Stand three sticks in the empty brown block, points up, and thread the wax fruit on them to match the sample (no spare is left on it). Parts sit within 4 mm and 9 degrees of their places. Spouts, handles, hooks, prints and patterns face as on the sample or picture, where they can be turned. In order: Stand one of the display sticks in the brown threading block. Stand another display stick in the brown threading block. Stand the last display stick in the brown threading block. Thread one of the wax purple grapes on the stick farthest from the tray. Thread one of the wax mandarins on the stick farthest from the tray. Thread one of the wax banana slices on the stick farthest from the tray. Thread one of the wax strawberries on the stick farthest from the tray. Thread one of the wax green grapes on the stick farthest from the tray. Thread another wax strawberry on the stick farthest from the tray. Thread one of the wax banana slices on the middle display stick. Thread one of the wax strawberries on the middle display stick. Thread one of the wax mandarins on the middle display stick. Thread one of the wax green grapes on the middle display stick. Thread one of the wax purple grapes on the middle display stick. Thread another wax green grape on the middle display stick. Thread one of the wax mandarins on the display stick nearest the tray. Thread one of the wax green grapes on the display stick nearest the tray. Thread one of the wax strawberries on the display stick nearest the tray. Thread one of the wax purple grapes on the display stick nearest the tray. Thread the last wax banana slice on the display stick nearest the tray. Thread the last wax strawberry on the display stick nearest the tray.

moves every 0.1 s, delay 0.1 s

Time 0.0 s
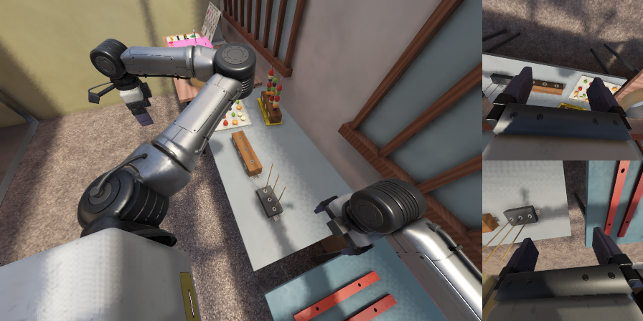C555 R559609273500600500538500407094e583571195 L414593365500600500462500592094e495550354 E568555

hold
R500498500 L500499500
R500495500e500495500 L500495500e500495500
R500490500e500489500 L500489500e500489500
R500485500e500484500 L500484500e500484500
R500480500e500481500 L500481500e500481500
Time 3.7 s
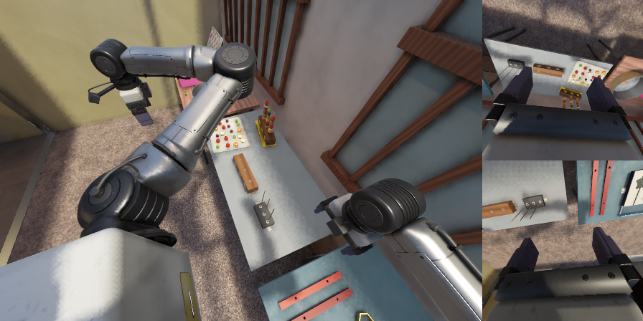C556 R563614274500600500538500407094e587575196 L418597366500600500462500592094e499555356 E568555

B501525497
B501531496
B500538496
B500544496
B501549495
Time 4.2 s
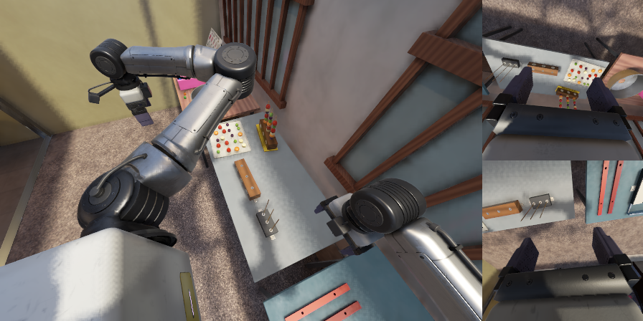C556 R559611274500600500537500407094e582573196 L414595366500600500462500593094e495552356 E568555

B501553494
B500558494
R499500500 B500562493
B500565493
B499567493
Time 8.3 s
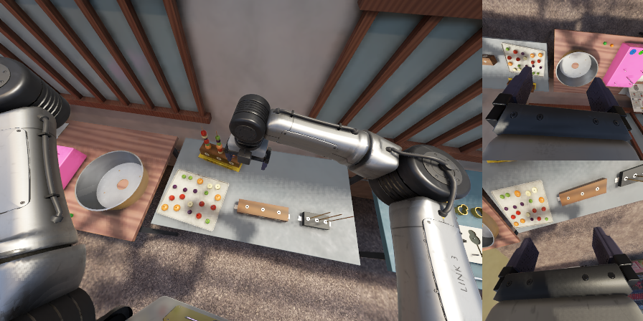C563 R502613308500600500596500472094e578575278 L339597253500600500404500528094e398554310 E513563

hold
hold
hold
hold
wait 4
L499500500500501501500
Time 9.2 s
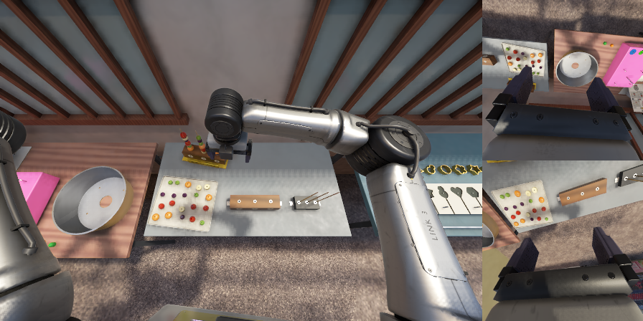C563 R494607309500600500600500493094e575569296 L347591220500600500400500507094e393548288 E506564

L499500501
L499500501499502502500e501508502
L498500501499502502500e502510504
L498500502499503502500e502509503
L497500502498503503500e503512504
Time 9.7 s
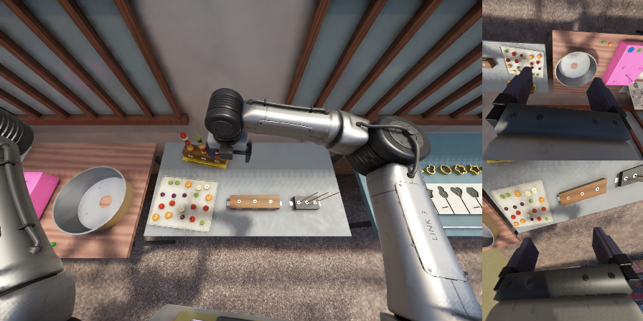C563 R494607309500600500600500493094e575569296 L347591221497600499401497510094e393551289 E506564

L497500502498504504500e503514504
L496500502498505504500e503514504
L496500503498505504500e503514503
L496500503498505505500e502517502
L496501503497506505500e504521504
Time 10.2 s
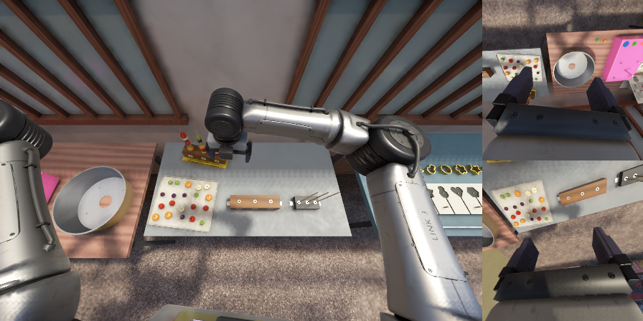C563 R494607309500600500600500493094e575569296 L345591222490599495402491519094e395557291 E506564

L495501504497508506500e504520504
Re501501500 L494501505496509506500e505522502
L494500504496509506500e505525503
L495501504496509506500e504527501
L495501505495510506500e505528500
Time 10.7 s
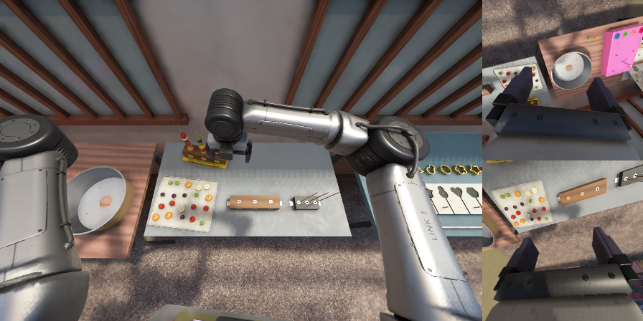C563 R494608309500600500600500493094e575569296 L342592224478597491408482535094e397570292 E506564

L494501505494511506500e505529499
L494502506494512507500e505531497
L494502506493513507500e505533495
L494503506492514506500e505534493
L495504506492515506500e505534491
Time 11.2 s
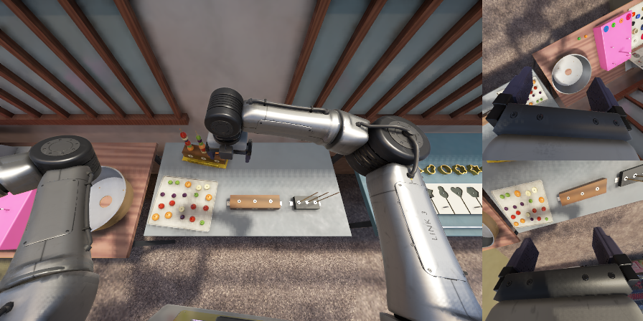C563 R494607309500600500600500493094e575569296 L338592227464592485421478557094e399586291 E506564

L495504507492516506500e505535489
L495504507491517506500e505536487
L496505507490518506500e505537484
L497506507489518505500e505538482
L497507507488519504500e505538479
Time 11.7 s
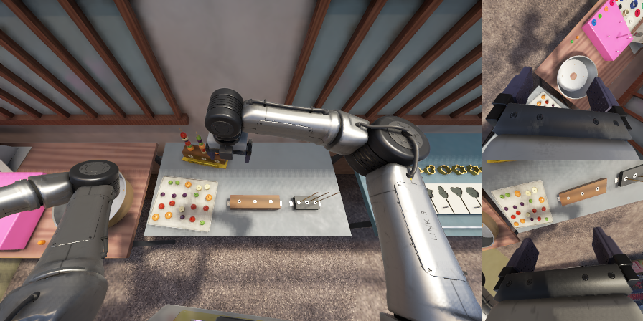C563 R494607309500600500600500493094e575569296 L336595231449585483445483582094e402606285 E506564

L498508506488520504500e505537476
L499510506487521504500e505537473
L500511506486521503500e505537470
L501510506486521502500e504535466
L501510506486520502500e504532463
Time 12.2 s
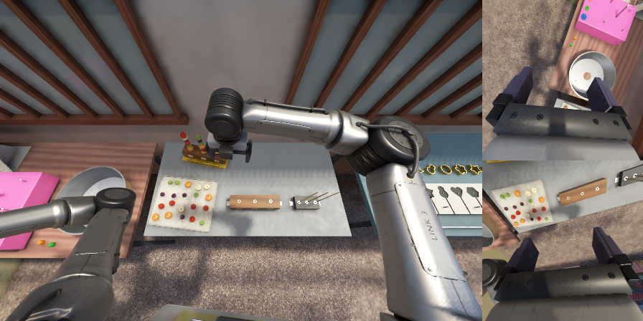C563 R494607309500600500600500493094e575569296 L335599235438577484481505598094e406626271 E506564

L502510507487518503500e503531461
L502507509489516504500e502529459
L503504514492512506500e499525457
L504502520496506508500e498522454
L506502526501502509500e497517454
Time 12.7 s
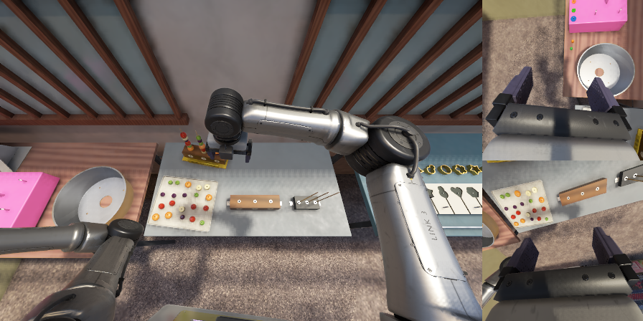C563 R494607309500600500600500493094e575569296 L336603241429569488508525596094e407643249 E506564

L508503530506499509500e495512458
L510505531509497509500e495509462
L512508530511496508500e494506466
L514511530513497507500e494504468
L516513530514498507500e493502469
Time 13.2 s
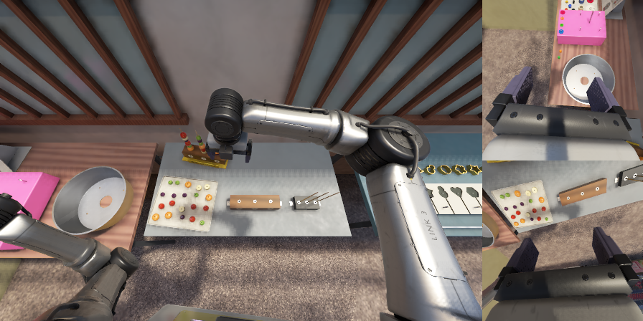C563 R494607309500600500600500493094e575569296 L341607257418557493501514599094e406649227 E506564

L518514530514499507500e491499468
L522515534513503509500e488496467
L526511541511510513500e482492467
L529501549508519519500e473485472
L534486557501530527500e465478481
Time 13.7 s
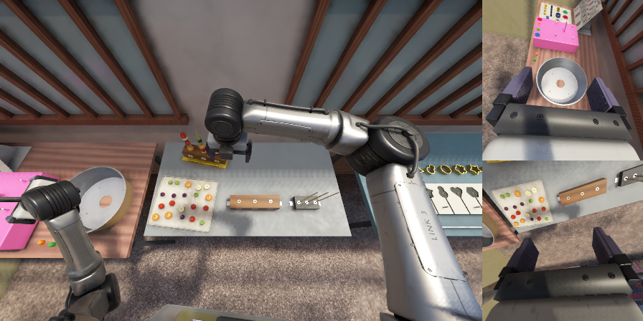C563 R494607309500600500600500493094e575569296 L353613276409540511510494599094e400648209 E506564

L543471564494539536500e459472491
L556463565488543544500e456466500
L568464558485543550500e456463506
L579473547484542553500e459461509
L587487534485540555500e463459510
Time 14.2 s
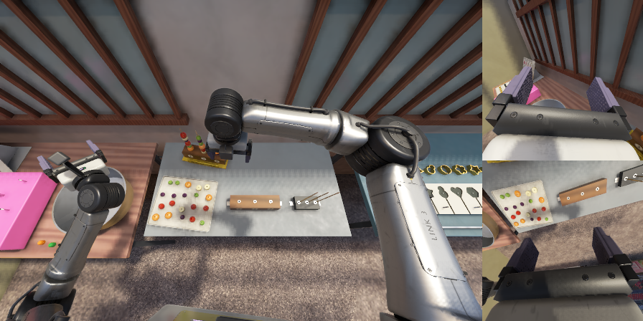C563 R494607309500600500600500493094e575569296 L381599308432486572561543566094e379633205 E506564

L592500520488539556500e466457512
L592511506492538556500e471460514
L589519493497537557500e477464517
L583522484503535557500e483469519
L575522477510532556500e489476521
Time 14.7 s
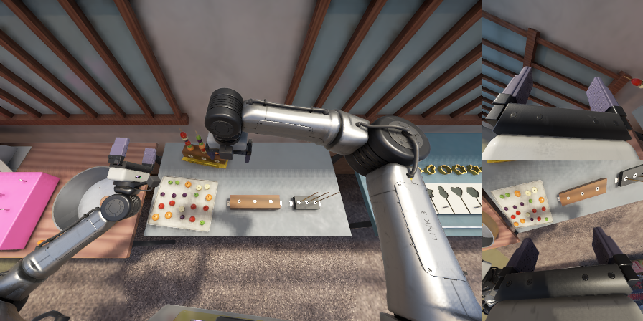C563 R494607309500600500600500493094e575569296 L429604314518476595510597522094e363613212 E506564

L567520474518530554500e494484523
L558518475525528551500e498491523
L548516478529526547500e501495523
L539516481530523543500e502497523
L532518484531521539500e503498523
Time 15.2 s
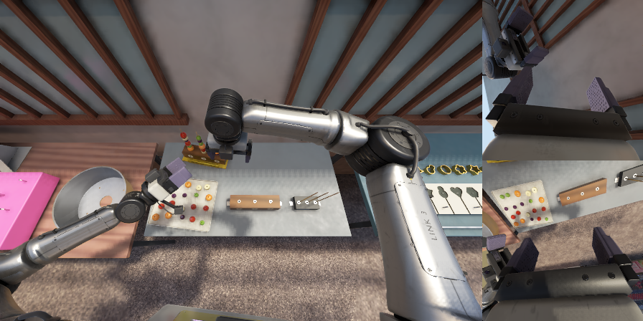C563 R494608309500600500600500493094e575569296 L460615302576494565449558564094e360606223 E506564

L526519486531521537500
L519522489531520536500e504496521
L513524491531519535500e504496519
L508525493530519533500e503495519
L503525498528518532500e503494519
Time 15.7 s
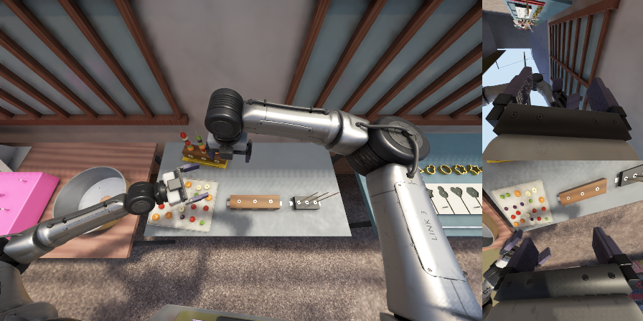C563 R494607309500600500600500493094e575569296 L472628296589525539466479592094e362605234 E506564

L498524501527518531500e503493518
L494523503526517530500e503492517
L490522506525516529500e502491515
L487520509524516528500e502491514
L485517511522516527500e503491514
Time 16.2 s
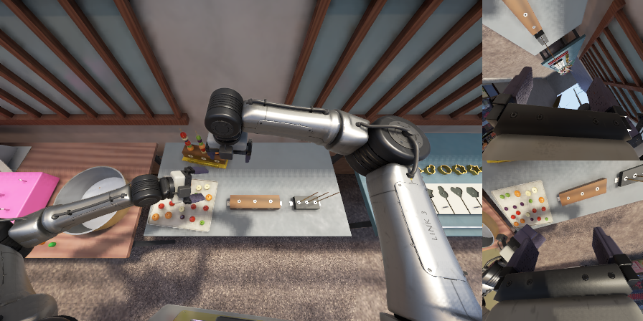C563 R494607309500600500600500493094e575569296 L469640297575558532522433571094e363601243 E506564

L483514512520514527500e503492513
L482511514519513526500e502492512
L481509515517513524500e503492511
L481507516516512523500e502491510
L481504516515510523500e502491510
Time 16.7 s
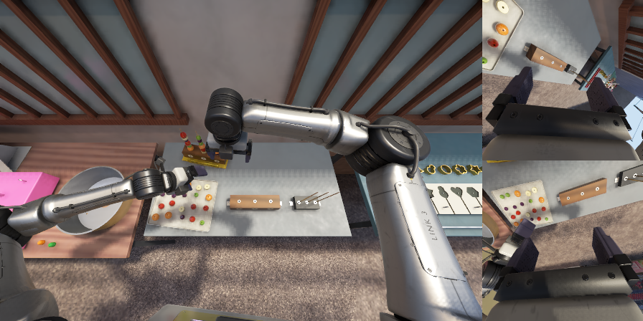C563 R494607309500600500600500493094e575569296 L459647304550577539570437535094e364596250 E506564

L481502515514510522500e501492508
L481500515512509520500e501492507
L482498515511508519500e501492507
L484497514510507517500e501493506
L485497512509506516500e501494505
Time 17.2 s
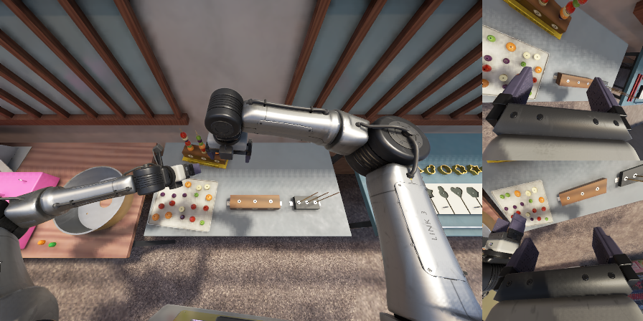C563 R494607309500600500600500493094e575569296 L449647312526582551593465508094e365591254 E506564

L486496511508505515500e501494505
L487495511507504513500e501495504
L489495510506503511500e500496503
L490496508505503510500e500496503
L492496506504503508500e500496502
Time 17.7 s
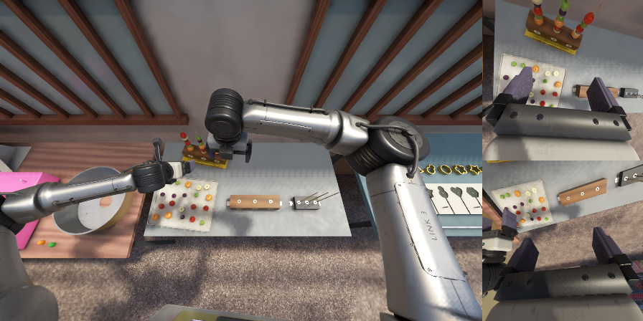C563 R494607309500600500600500493094e575569296 L441645318510580560599490497094e365588257 E506564

L494496505503502506500e501497502
L495498503502501505500e501498502
L497499502502501503500
L499499501501500502500
hold
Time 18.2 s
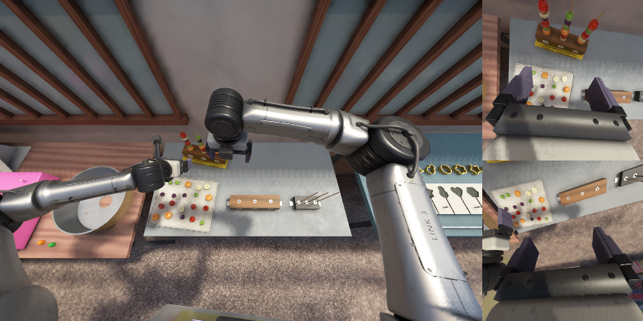C563 R494607309500600500600500493094e575569296 L439643320504578563600500494094e365587257 E506564

hold
L500500500
hold
R503502500500500500460
R510506499500500500460
R520511497500500500460
R531518496500500500460
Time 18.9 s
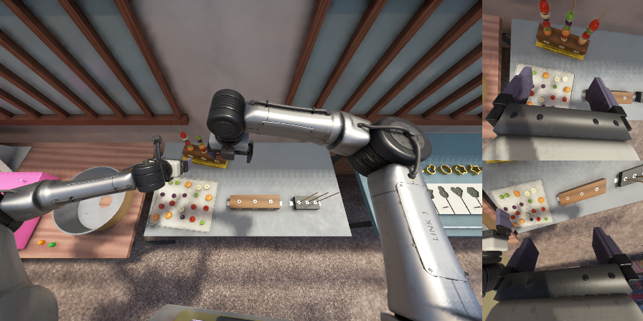C563 R496608309500600500600500493093e576570296 L439643320503578563600500494094e365587258 E506564

R539523495500500500460
R543525493500500500460
R545526493500500500460e541512482
R545526494500500500467e540509480
R545526494
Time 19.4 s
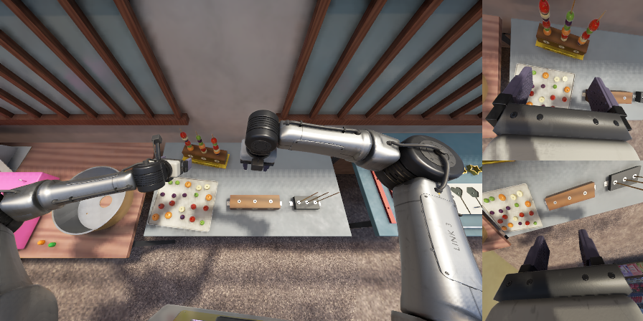C563 R517620307500600500600500493048e597577289 L439643320503578563600500494094e365587258 E506564

R545526493
R545526493
R545526494
R545525494
R545526494
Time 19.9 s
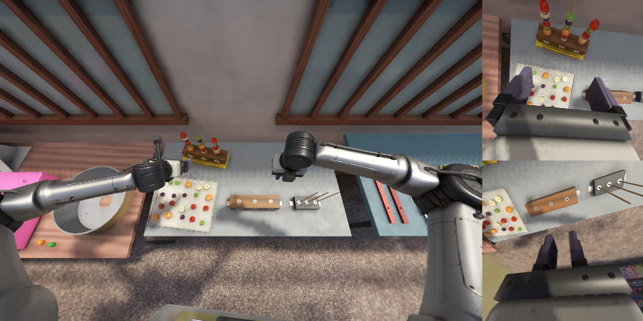C563 R542635304500600500600500493024e618583276 L439643320503578563600500494094e365587258 E506564

R545526494e527504470
R544526494e525502470
R544526493e523501470
R545525494
R541524494
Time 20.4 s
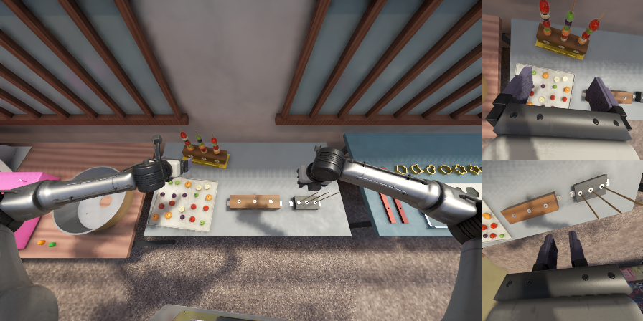C563 R566649301500600500600500493024e634585259 L439643320503578563600500494094e365587258 E506564

R534521496
R524517497
R514512498
R506508499
R502505500
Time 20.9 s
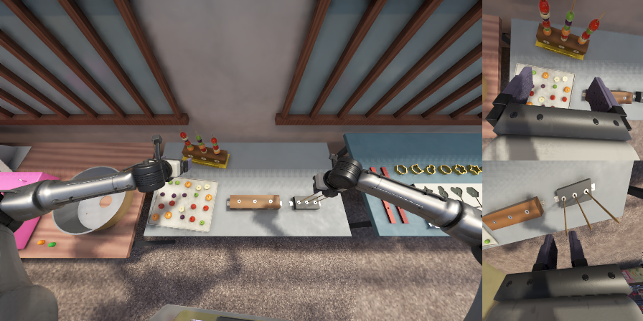C563 R582659300500600500600500493024e640586249 L439643320503578563600500494094e365587258 E506564

R500503500
hold
hold
R500508499500500500491
R501518499
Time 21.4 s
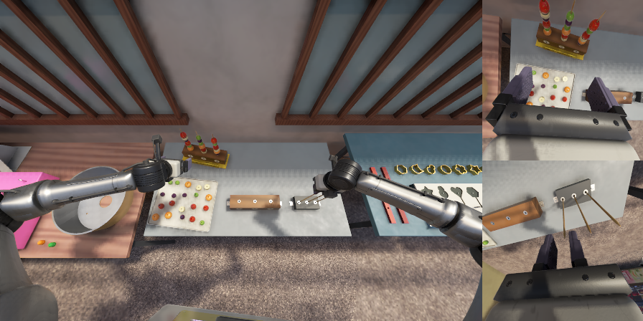C563 R583661299500600500600500493024e640587248 L439643320503578563600500494094e365587258 E506564

R501526497501500500500
R500529497502500500500
R500524497
R500516498501500501500e498504501
R501508500
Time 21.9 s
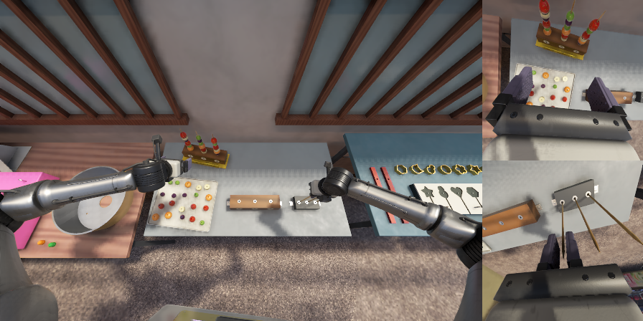C563 R583673298500600502600500493015e639592248 L439643320503578563600500495094e365587258 E506564

hold
hold
R500499499500500500485
hold
R500500500
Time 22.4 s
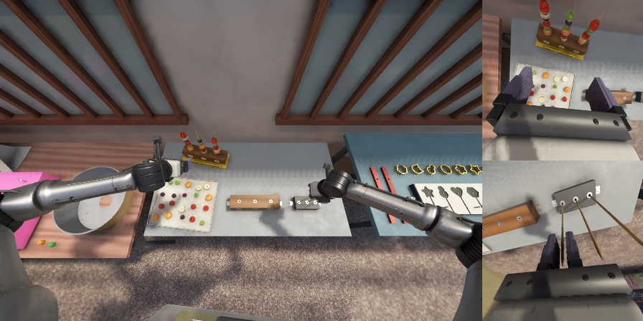C563 R583675298499600502600501493015e639592249 L439643320503578563600500494094e365587258 E506564

hold
hold
hold
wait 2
R500491500
R500481500
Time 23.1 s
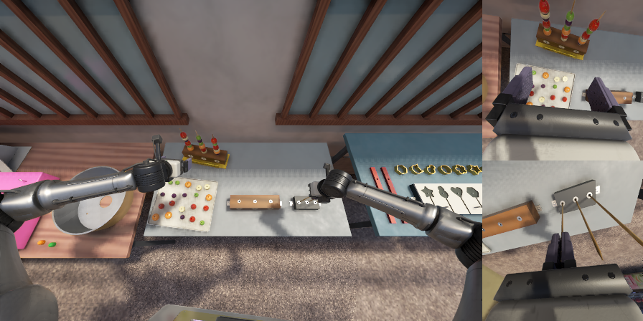C563 R583675298499600502600501493003e638593249 L439643320503578563600500494094e365587258 E506564

R500469500
R497463499
R488466499
R477474500
R463486501
